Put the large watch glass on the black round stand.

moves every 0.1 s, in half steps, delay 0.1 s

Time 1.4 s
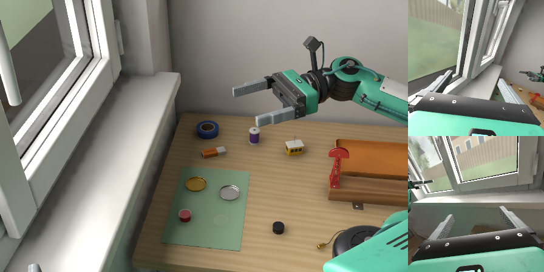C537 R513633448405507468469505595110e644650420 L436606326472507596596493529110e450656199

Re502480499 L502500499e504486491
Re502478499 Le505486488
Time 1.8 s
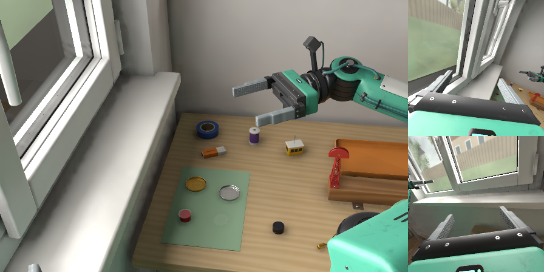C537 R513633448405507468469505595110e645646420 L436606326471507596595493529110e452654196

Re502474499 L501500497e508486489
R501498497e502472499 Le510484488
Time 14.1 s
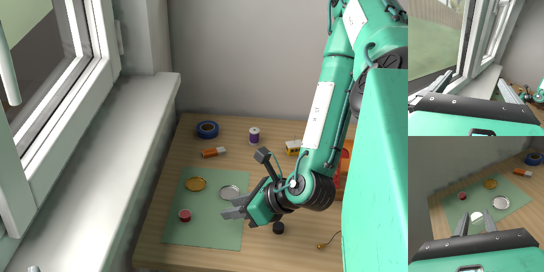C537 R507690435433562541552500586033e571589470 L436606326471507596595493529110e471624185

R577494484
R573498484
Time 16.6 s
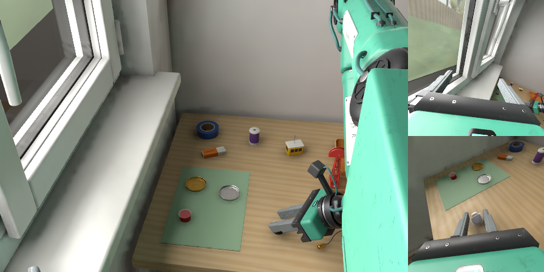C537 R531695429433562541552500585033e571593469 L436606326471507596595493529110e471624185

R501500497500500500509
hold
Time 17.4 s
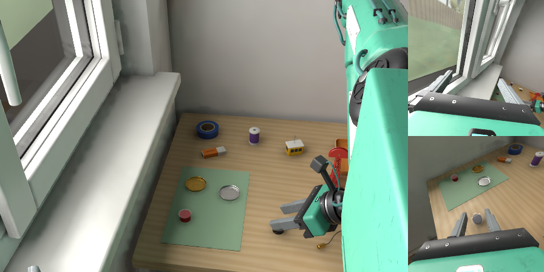C537 R532689428433562541553500585042e573590469 L436606326471507596595493529110e471624185

R539446475
R524470485
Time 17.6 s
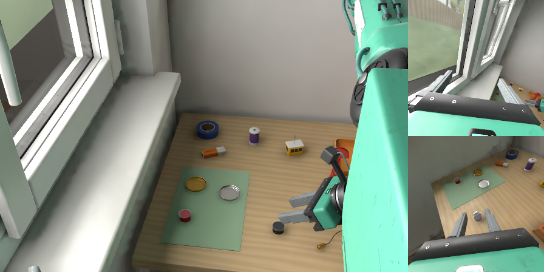C537 R536683425433562541552500585042e576584469 L436606326471507596595493529110e471624185

hold
hold
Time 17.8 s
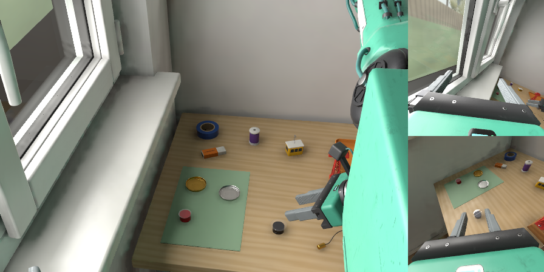C537 R538680424433562541552500585042e577582469 L436606326471507596595493529110e471624185

hold
hold
R503498496
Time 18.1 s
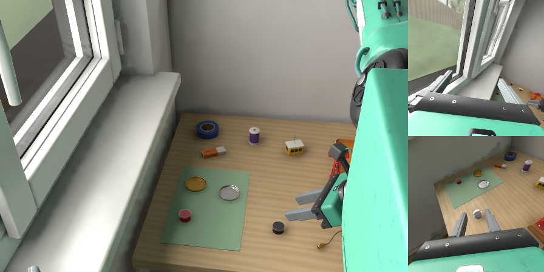C537 R538681424433562541552500585042e577582469 L436606326471507596595493529110e471624185

hold
hold
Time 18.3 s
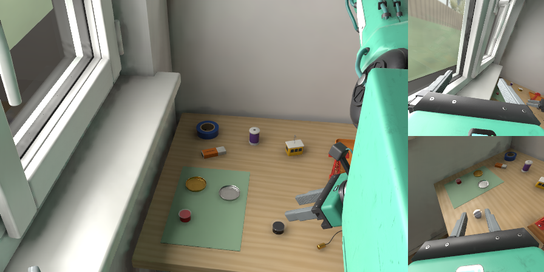C537 R538681424433562541552500585042e577582469 L436606326471507596595493529110e471624185

hold
hold
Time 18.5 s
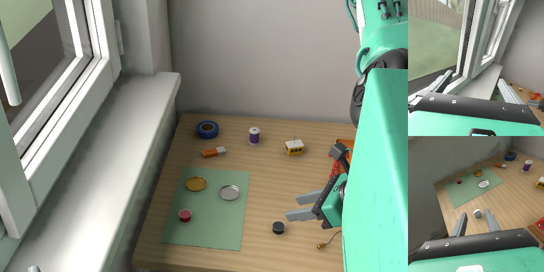C537 R538681424433562541552500585042e577582469 L436606326471507596595493529110e471624185

hold
hold
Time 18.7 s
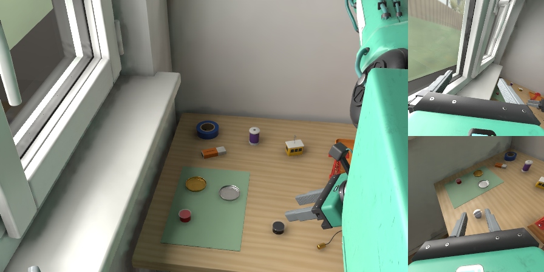C537 R538681424433562541552500585042e577582469 L436606326471507596595493529110e471624185

hold
hold
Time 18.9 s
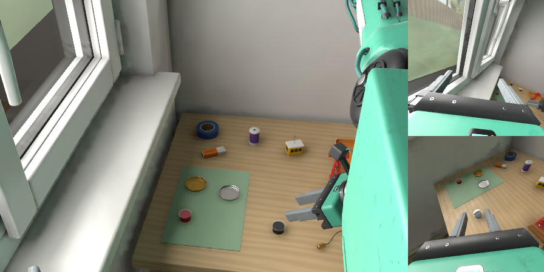C537 R538681424433562541552500585042e577582469 L436606326471507596595493529110e471624185

hold
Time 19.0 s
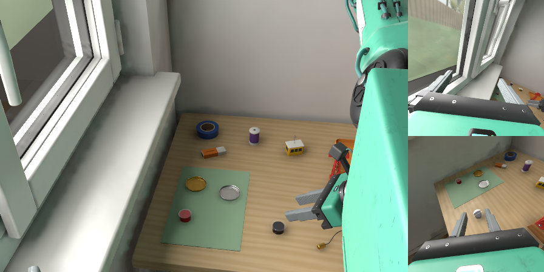C537 R538681424433562541552500585042e577582469 L436606326471507596595493529110e471624185

hold
R502498499
done
